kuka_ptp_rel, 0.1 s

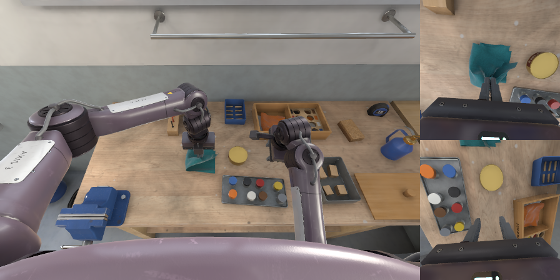R joints -3 -2 3 113 -16 -95 -75, 475 -219 141, 26 -1 -97, 96 -5 26, 42. L joints 70 15 -91 74 -77 -18 147, 493 38 94, 3 0 -100, 0 -100 0, 2. Torso joints 920. Base. Head 0 56. Camera 127 -1 738, 56 0 -83, 0 -100 0

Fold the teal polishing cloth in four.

L: GRIP(3.4)
